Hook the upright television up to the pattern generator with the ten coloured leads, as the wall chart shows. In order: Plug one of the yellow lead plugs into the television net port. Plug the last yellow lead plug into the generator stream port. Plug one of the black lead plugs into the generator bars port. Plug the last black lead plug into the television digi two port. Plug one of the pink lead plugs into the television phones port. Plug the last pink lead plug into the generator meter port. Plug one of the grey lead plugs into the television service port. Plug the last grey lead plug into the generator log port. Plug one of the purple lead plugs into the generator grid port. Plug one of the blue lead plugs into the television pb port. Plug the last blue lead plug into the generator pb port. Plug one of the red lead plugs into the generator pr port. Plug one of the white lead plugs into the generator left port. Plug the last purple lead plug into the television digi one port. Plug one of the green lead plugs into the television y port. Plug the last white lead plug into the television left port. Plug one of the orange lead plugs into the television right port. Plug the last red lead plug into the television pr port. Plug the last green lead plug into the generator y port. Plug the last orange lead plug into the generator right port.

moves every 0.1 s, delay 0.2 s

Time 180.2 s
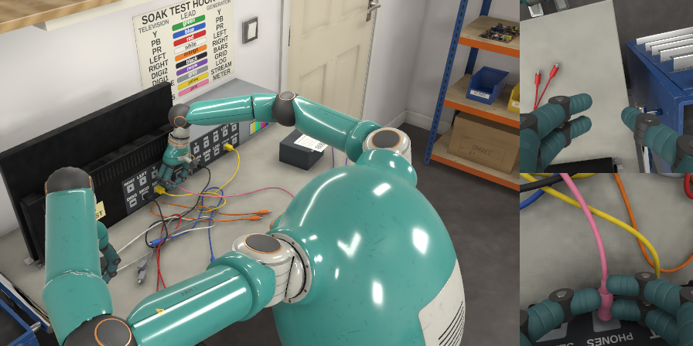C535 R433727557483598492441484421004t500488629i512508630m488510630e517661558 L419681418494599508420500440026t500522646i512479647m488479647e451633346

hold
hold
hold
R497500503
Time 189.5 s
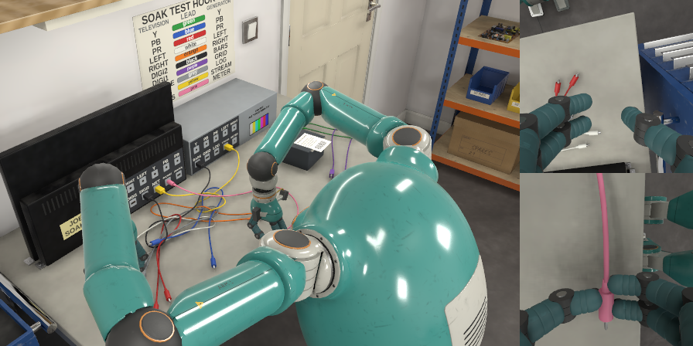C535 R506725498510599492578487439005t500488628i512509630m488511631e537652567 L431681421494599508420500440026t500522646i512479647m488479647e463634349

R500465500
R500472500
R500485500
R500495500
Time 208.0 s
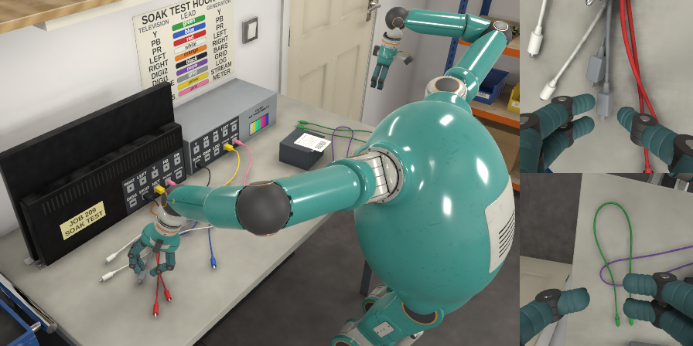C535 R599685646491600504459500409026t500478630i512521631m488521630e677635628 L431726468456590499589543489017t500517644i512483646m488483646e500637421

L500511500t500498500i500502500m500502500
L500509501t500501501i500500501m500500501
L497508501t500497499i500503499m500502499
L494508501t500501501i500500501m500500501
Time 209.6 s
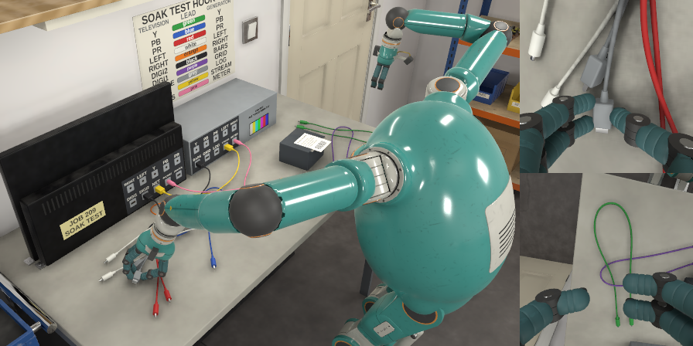C535 R599685646491600504459500409026t500478630i512521631m488521630e677635628 L426731469455589500589545490012t500512643i512482647m488482647e496640424

L494502500497500480500e483509517
L495504500497501479500e480511521
L496505500497501478500e478513525
L497506500497500480500
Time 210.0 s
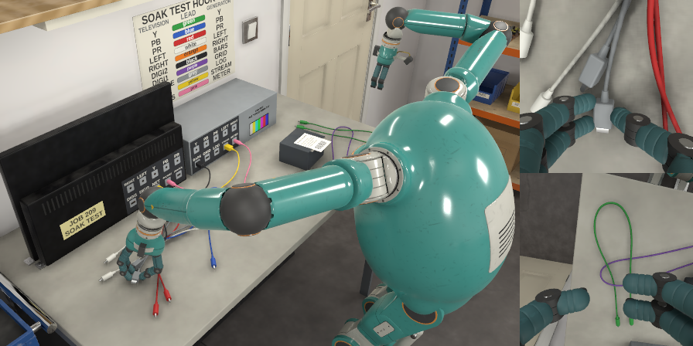C535 R599685646491600504459500409026t500478630i512521631m488521630e677635628 L424731469476597497597524489013t500512644i512483647m488482647e492643428

L499506500498500487500
hold
L502505500500501498500
hold
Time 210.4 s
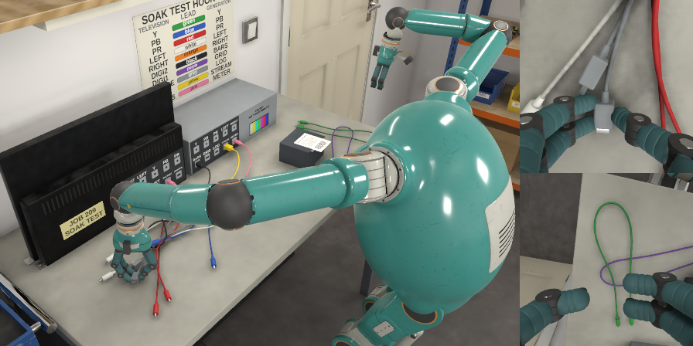C535 R599685646491600504459500409026t500478630i512521631m488521630e677634628 L424731469498600494599501488013t500513644i512483647m488483647e485647437

hold
L502496500t500490496
L502484500t500488496i500512496m500514495
L500470500500505500500t500487495
L501461502500511500500m500513495
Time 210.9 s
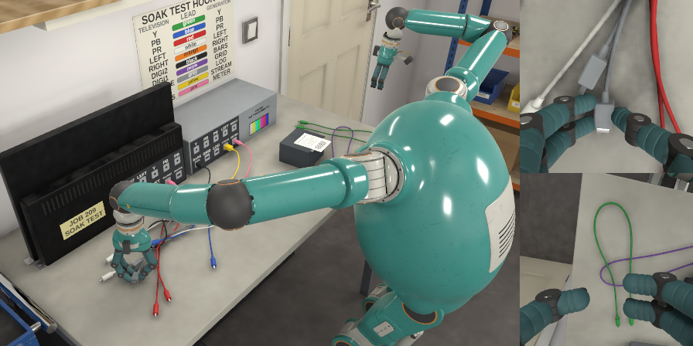C535 R599685646491600504459500409026t500478630i512521631m488521630e677635628 L424730469499600494599500488013t500514644i512484647m488483647e485647436

L504454508499520500500
L507453517499528500500
L512462532499533500500
L517475546499534500500
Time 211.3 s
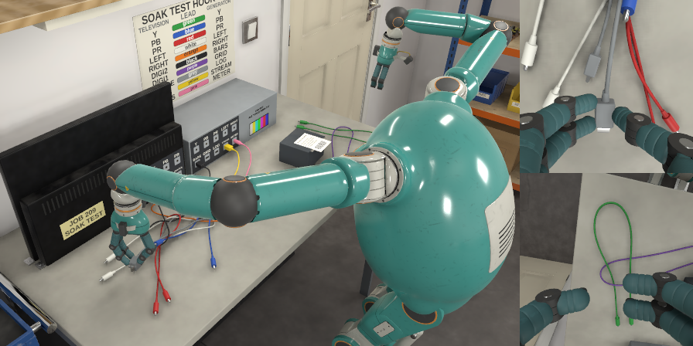C535 R599685646491600504459500409026t500478630i512521631m488521630e677634628 L425712471497600494594501467013t500514645i512484647m488484647e487642434

L520487556499535501500
L521495558500535501500e489499521
L522500558500535500500
L522500558500534500500
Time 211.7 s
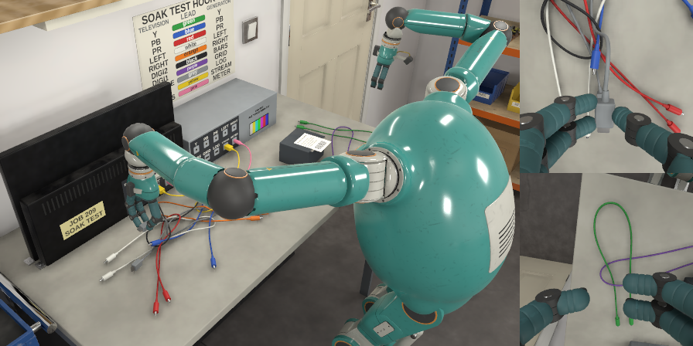C535 R599685646491600504459500409026t500478630i512521631m488521630e677635628 L432703492494600495566500425013t500514645i512484647m488484647e484641440

L521501557500534501500
L521501558500534501500
L522500558500534501500
L521500557500534501500e489503540
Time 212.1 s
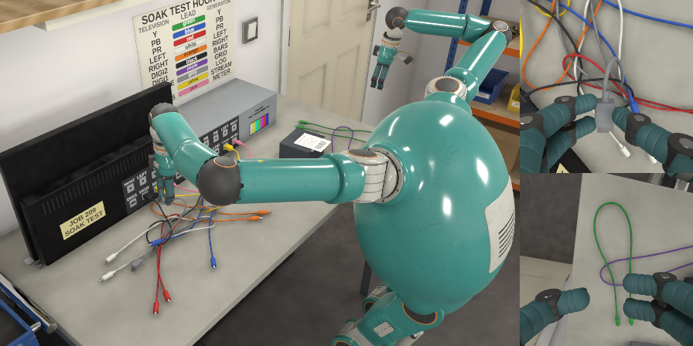C535 R599685646491600504459500409026t500478630i512521631m488521630e677635628 L440703516492600498520500402013t500514645i512484647m488484647e478643453

L519504558501535501500e491502542
L516509557501534501500
L509519550500531500500
L500527542501527501500
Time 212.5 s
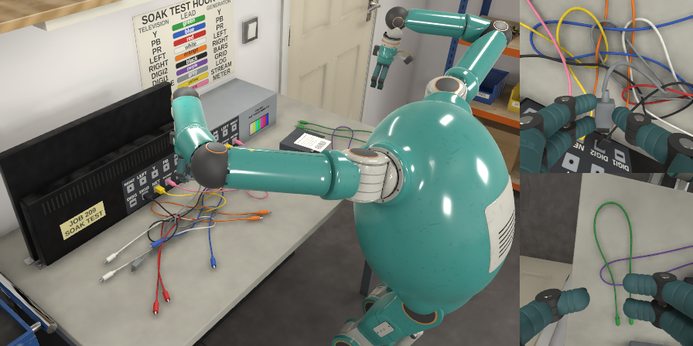C535 R599685646491600504459500409026t500478630i512521631m488521630e677635628 L448704541492600503469500405013t500514645i512484647m488484647e474645471

L493533529501518501500
L489532519501509501500t500486494
L489529513
L491523509500500500500
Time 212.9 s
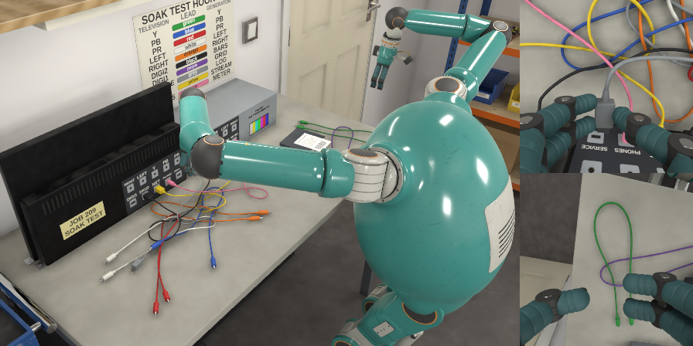C535 R599685646491600504459500409026t500478630i512521631m488521630e677635628 L448715557493600505440500420013t500514645i512484647m488484647e472653484

L495514504
hold
L500500500
hold
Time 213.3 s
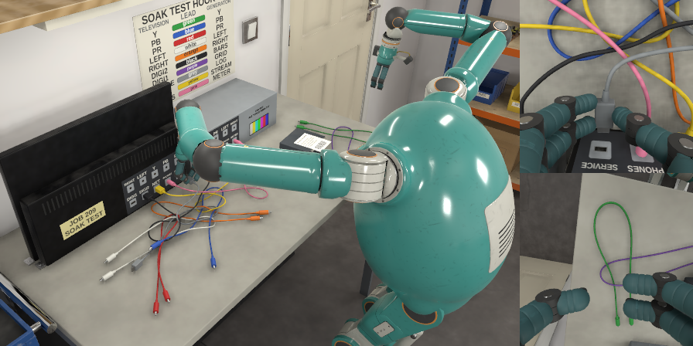C535 R599685646491600504459500409026t500478630i512521631m488521630e677635628 L444723560493600506439500421013t500514645i512484647m488484647e472657487

L500500500
L499500500
L496500503
L494501507500500501500
L492501509
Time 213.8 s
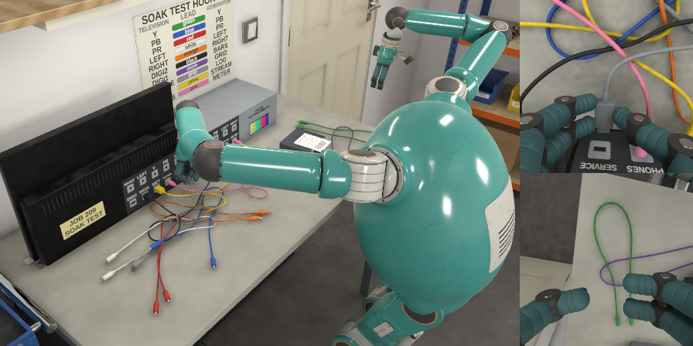C535 R599685646491600504459500409026t500478630i512521631m488521630e677635628 L444723561493600506439500421013t500514645i512484647m488484647e472657488

L492501509499501501500
L493501507
L494501505
L495500503
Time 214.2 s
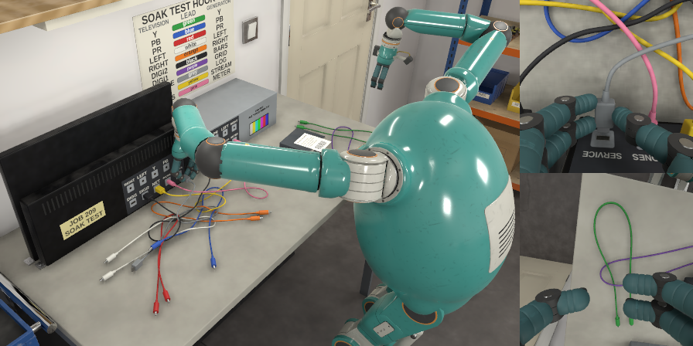C535 R599685646491600504459500409026t500478630i512521631m488521630e677635628 L441724564492600505438499422013t500514645i512484647m488484647e473658493

L497500503
L498500503
L497500503
hold
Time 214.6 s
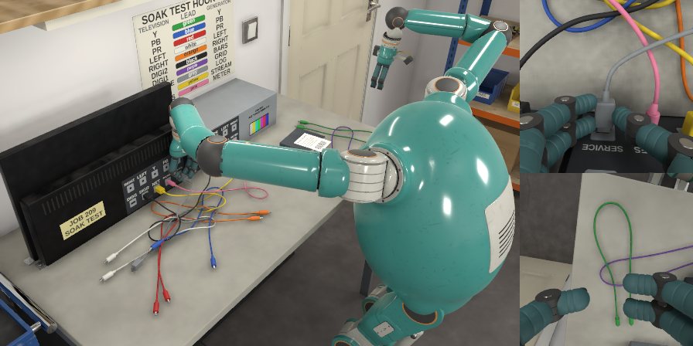C535 R599685646491600504459500409026t500478630i512521631m488521630e677635628 L439724565492600505438499422013t500514645i512484647m488484647e474658495

hold
Lt500485493i500511496m500512496
hold
Lt500482491i500513495m500514495
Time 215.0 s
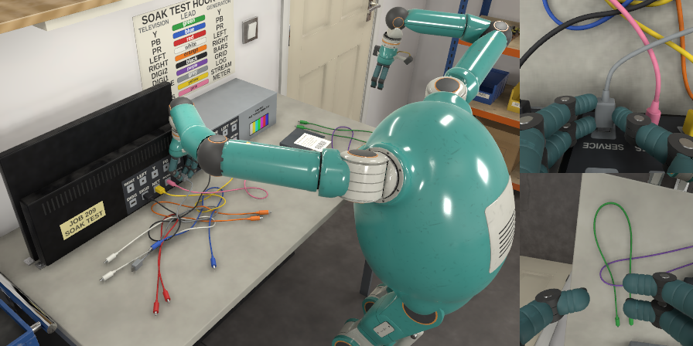C535 R599685646491600504459500409026t500478630i512521631m488521630e677635628 L439724566492600505438499422013t500514644i512484647m488484647e474659496

L498500502t500475486i500520492m500521491
L497500503t500474485i500521491m500522490
L495500504501500501500m500523490
L494500505i500522491
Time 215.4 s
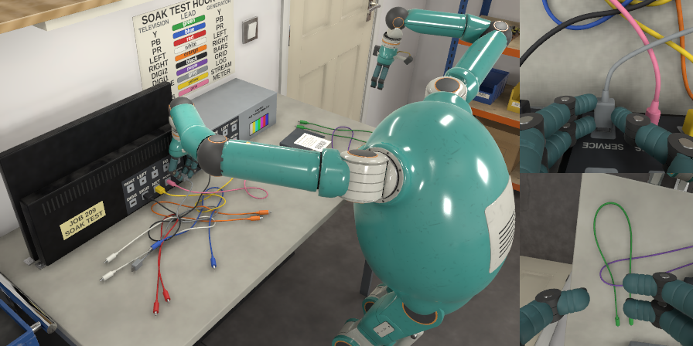C535 R599685646491600504459500409026t500478630i512521631m488521630e677635628 L439724566492600504438499422012t500513644i512484646m488484647e474659496

L494500506502500502500
L493500506503499503500
L492500507t500476487i500523490m500524489
L492500507
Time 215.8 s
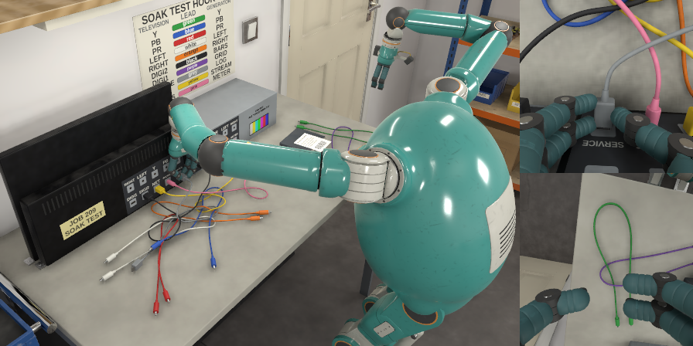C535 R599685646491599504459500409026t500478630i512521631m488521630e677635628 L438724566491599506438499422011t500512644i512484646m488484647e474659496

L492500507
hold
hold
L496500504t500470482i500527487m500528486e500495499
L499500500t500476487i500521491m500522490
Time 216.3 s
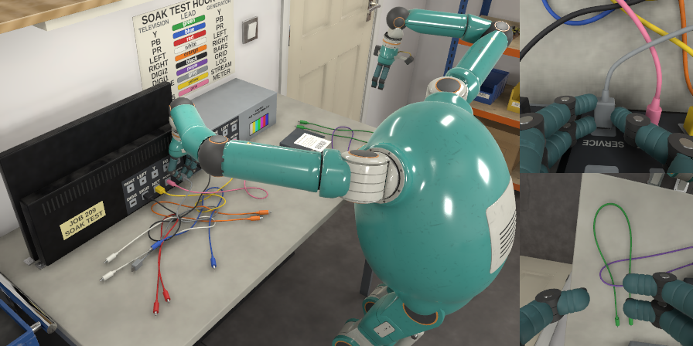C535 R599685646491599504459500409026t500478630i512521631m488521630e677635628 L438724566491599506438499422011t500513644i512484646m488484647e474659496

L500500500t500492497i500508498m500508498
Lt500501500i500499500m500499500
Lt500502500i500498500m500498500
Lt500502500i500497500m500497500
